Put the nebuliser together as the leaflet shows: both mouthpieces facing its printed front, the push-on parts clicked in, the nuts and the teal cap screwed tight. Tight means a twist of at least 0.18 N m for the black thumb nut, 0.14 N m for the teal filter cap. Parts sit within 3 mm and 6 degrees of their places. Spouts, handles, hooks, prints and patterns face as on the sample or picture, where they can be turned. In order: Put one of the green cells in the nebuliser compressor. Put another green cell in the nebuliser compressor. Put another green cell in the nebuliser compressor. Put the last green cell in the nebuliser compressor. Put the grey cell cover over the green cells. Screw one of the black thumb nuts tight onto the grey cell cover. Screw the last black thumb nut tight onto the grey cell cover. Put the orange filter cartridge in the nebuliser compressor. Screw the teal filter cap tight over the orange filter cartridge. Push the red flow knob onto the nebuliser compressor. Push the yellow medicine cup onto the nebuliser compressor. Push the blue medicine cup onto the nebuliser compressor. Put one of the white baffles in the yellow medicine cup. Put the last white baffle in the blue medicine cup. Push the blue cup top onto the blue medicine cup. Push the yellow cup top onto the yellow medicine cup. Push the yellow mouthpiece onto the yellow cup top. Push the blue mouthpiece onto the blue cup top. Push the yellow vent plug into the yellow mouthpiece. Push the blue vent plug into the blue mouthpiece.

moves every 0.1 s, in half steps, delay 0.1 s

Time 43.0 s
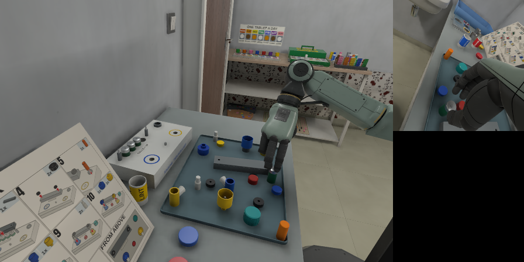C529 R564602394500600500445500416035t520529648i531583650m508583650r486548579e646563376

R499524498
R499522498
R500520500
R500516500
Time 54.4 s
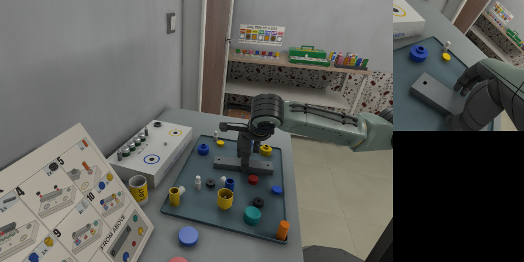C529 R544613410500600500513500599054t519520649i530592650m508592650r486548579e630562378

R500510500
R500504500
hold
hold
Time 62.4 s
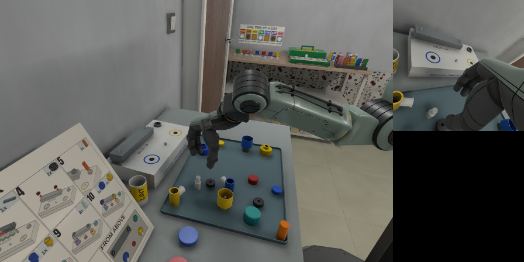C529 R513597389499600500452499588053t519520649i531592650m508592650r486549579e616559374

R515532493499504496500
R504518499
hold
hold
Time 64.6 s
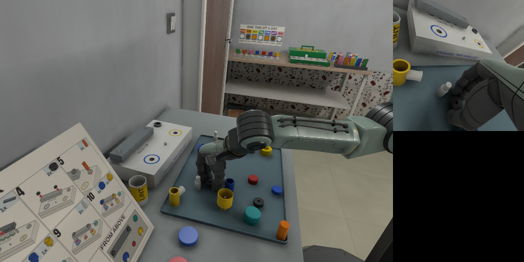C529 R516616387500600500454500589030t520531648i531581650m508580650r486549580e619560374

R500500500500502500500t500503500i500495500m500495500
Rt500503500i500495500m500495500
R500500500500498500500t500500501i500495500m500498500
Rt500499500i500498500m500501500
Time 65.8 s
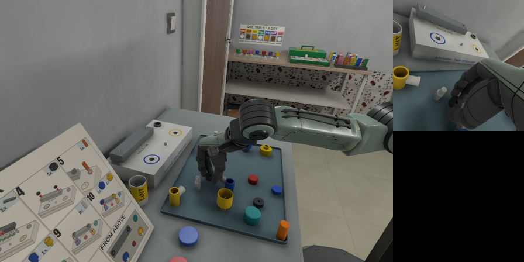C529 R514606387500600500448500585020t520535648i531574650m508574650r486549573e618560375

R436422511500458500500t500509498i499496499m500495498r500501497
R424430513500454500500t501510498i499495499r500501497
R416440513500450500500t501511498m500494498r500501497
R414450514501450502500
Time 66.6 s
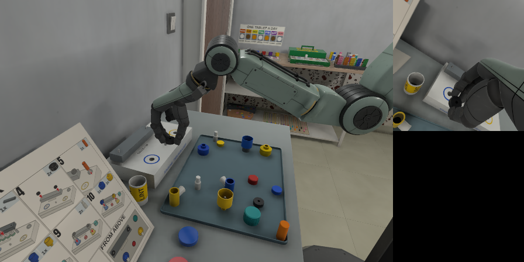C529 R481580393501600500405501530020t520536649i530575650m509574650r486551567e590547383

R414456514498450501500
R416456513499456503500
R421458514501460502500
R428462512501466502500
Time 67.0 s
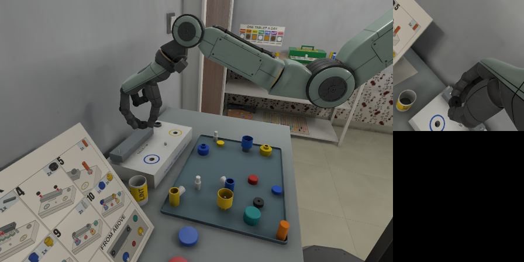C529 R465571395501600500400501498020t520536649i530575650m509574650r486551567e576536388

R436470509499472503500
R446482508498478501500
R456492507498484501500
R470502503498490501500
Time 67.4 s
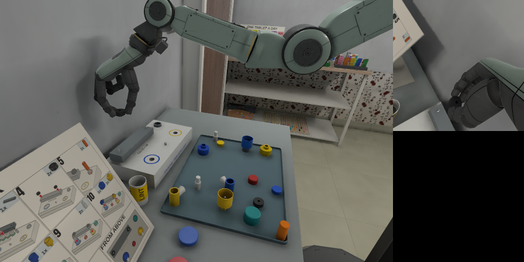C529 R449564398501600500403501474020t520536649i530575650m509574650r486551567e559515395

R487504500501496502500
hold
hold
hold
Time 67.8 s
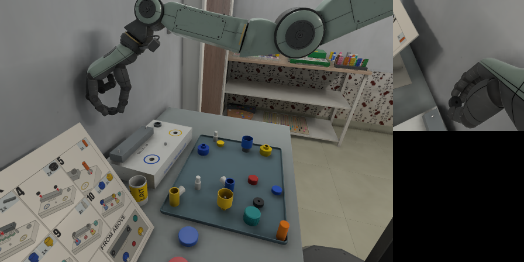C529 R446564399500600500404500471020t520536649i530575650m509574650r486551567e558513395

R500502500
hold
R500508500e498504501
R500520500e498518501
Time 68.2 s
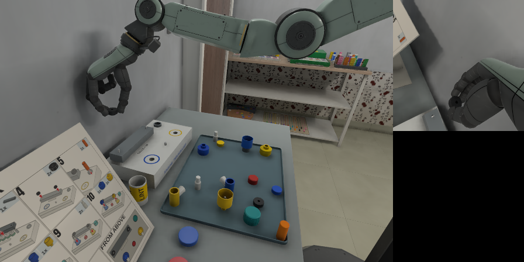C529 R446565398500600500404500471020t520536649i530575650m509574650r486551567e558513395

R500536500e500534500
R500548500e500542500
R500550500e500540500
R500542500e500538500
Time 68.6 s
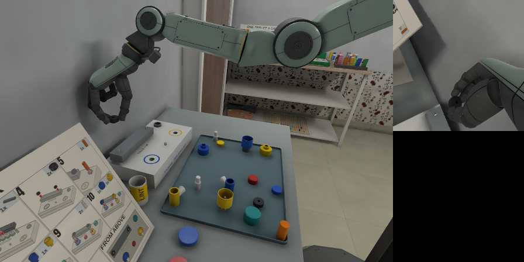C529 R446574398500600500404500471020t520536649i530575650m509574650r486551567e558521395

R500536500e500536500
R502532499e500536500
R500532500e500534500
R500534500t500510497e498534501
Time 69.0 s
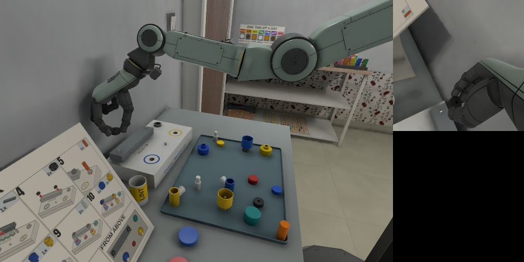C529 R446582398500600500404500471020t520536649i530575650m509574650r486551567e558529395

R500534500e498536501
R500534500e498538501
R500532500e498538501
R500522500e498534501
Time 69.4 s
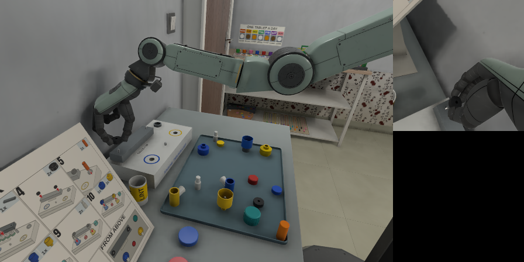C529 R446589398500600500404500471020t520535649i530575650m509574650r486551567e558535395

R500508500e498518501
hold
hold
hold
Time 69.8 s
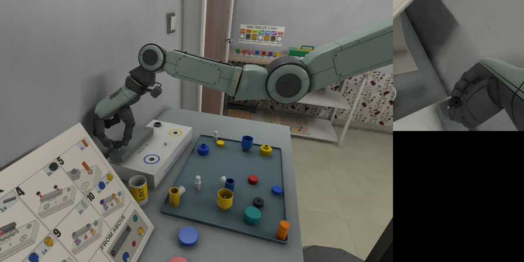C529 R446591399500600500404500471020t520535648i530575650m509574650r486551567e558540395

hold
R502508499
R502512499
R502512499
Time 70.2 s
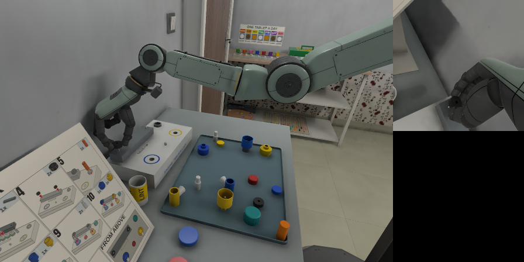C529 R446592398500600500404500471020t520535648i530575650m509574650r486551567e558540395

R500512500
R500512500
R500508500
hold
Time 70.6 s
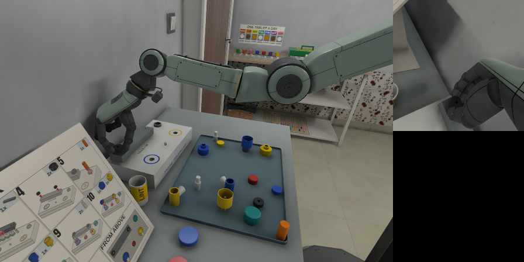C529 R446595398500600500404500471020t520535649i530574650m509573650r486551567e558540395

hold
R500504500499512498500t500505499i500498499m500497499
R500504500499526498500t500499500i500499500m500499500
R500504500500532500500i500501500m500501500
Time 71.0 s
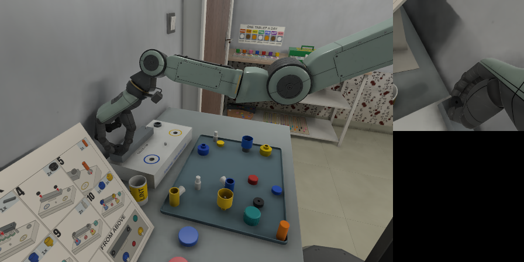C529 R446595398500600500403500477020t520535649i531574650m509574650r486551567e559542394

R503504501500532500500
R503504501500530500500t501500500i500502500m500501500
R501502497502528499500t500499500i500502500m500501500
R505498488502518499500t500495500i500506500m500505500r500500501
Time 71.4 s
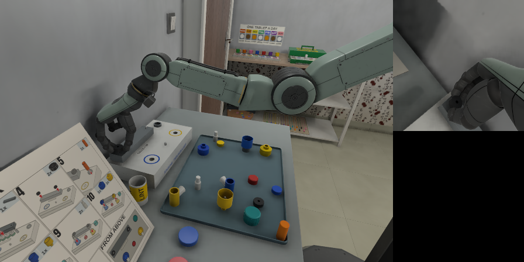C529 R446595398500600499400500498023t520534649i531576650m509575650r486551567e561546391

R507494481t500492500i500509500m500511499r500498506
R509496501t500494500i500507500m499511498r500497508
R510498532500500500500t500498500r500497508
R517498547m500501500r500499506
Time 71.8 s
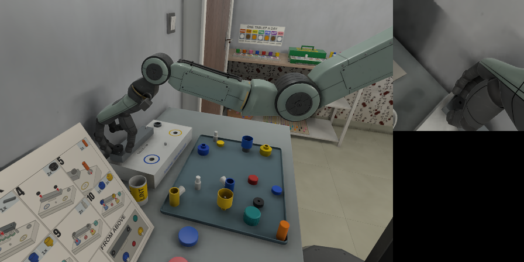C529 R448595398500600500400500506040t520527649i531584650m508587649r486549574e563549390

R526500542m500497501r500500504
R539500524
R545500503i500495499r500500502
R539500477i500494499
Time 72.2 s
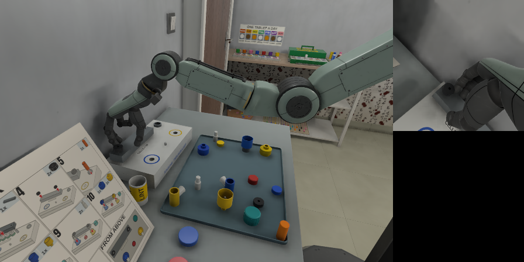C529 R453594405500600500400500506041t520527649i531589651m508586650r486548579e567553393

R527500458i500494499
R511502446
R496504447
R483500453i500502500
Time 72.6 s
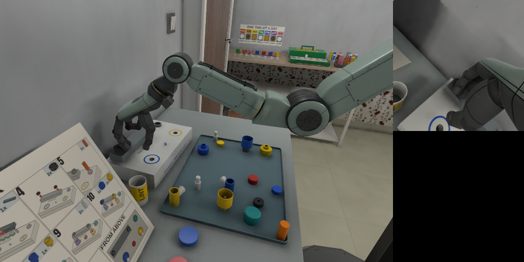C529 R459594397499600500400499506036t520527649i530582649m507583649r486548580e572559388

R474504456
R460506473m502508502
R452506494i500501501m501509503
R458506519m501511503
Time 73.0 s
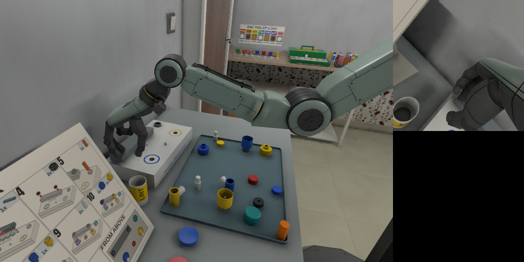C529 R453594390500600500400500506035t520527649i530584649m508580648r486548580e566553385

R471502542m500507502
R489498552
R501496552m500499500
R514498544m500496499
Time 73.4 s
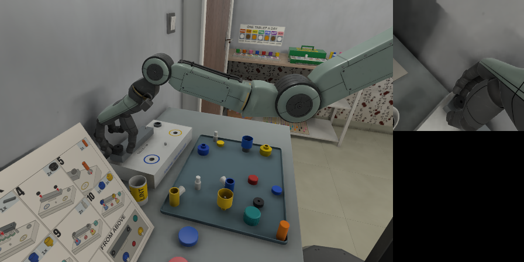C529 R448595397500600500400500506040t520527649i531585650m509589651r486548580e563549389

R524500539
R538502522i500497499m499497499
R545502503i500495499
R539500477
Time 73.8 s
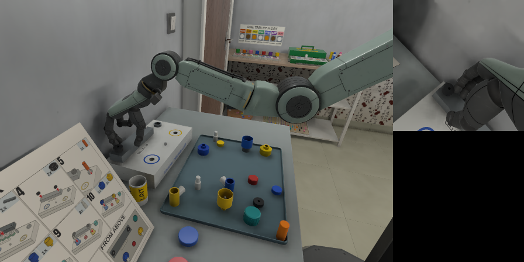C529 R454595406500600500400500506040t520527649i531587650m508585650r486548580e569555392

R525500459i500496499
R511502446
R497504444
R485500450i500502500
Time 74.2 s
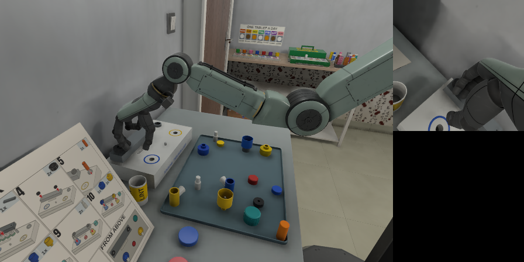C529 R459594397499600500400499506036t520527649i530583649m507583649r486548580e572559388

R474504456m501504502
R460506473i500502501m502507503
R452506494m502509503
R458506521m501510503
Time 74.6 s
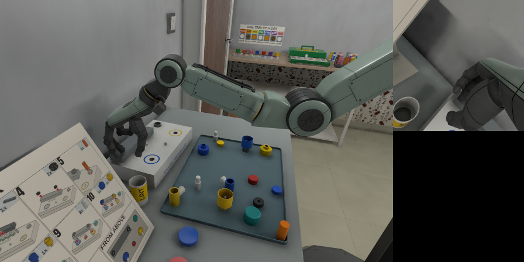C529 R453594390500600500400500506036t520527649i531585650m508580649r486548580e566553385

R473502540m500507502
R488498529m499502500
R497496511m499498499
Rm499496499
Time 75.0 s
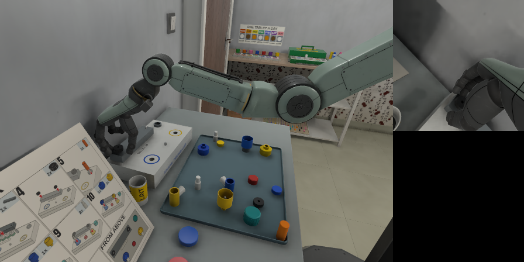C529 R448595395500600500400500506041t520527649i531585650m509589651r486548580e563549388

R499500496
R498500501
R500500521
R504500541m500499499
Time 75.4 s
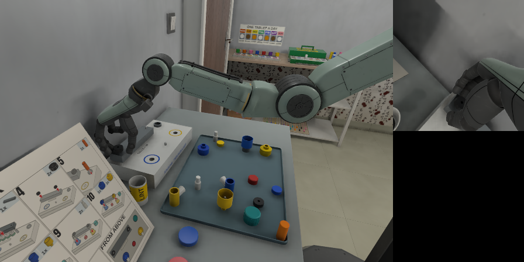C529 R448595395500600500400500506039t520527649i531585650m508586650r486548580e563549388

R514500544
R524498539
R539500524i500497499
R545502505i500495499
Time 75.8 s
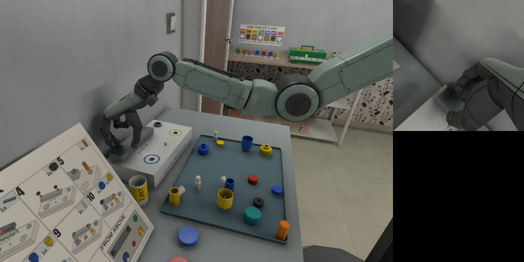C529 R452595405500600500400500506041t520527649i531589651m508585649r486548580e567553392

R540502479i500493499
R527500458m500500501
R511500446i500497499
R497502444
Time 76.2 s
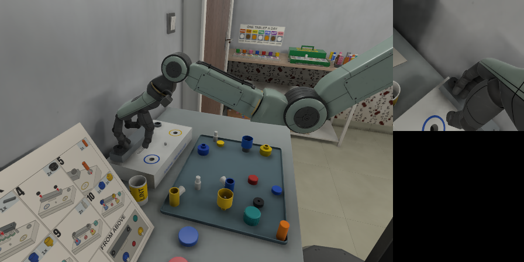C529 R459595400499600500400499506037t520527649i530582650m508585650r486548580e572559389

R485500450i500502500
R474504456m501504501
R460506473i500502501m502507502
R454508493m502509502
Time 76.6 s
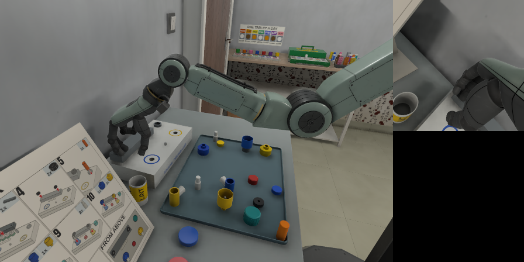C529 R456594391499600500400499506035t520527649i530584649m508578648r486548580e568556385

R460506521i500501500m501510502
R471502542m500507502
R487498552
R501496552m499499500
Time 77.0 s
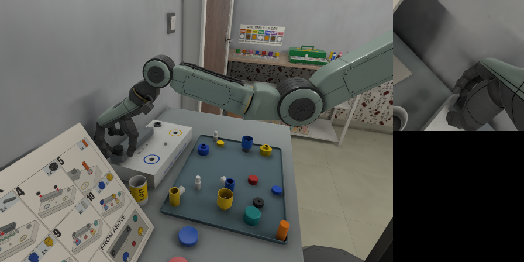C529 R449595394500600500400500506040t520527649i530585650m509588650r486548580e564550387

R514498544m499496499
R524500539
R536502522i500497500
R545502503i500495500
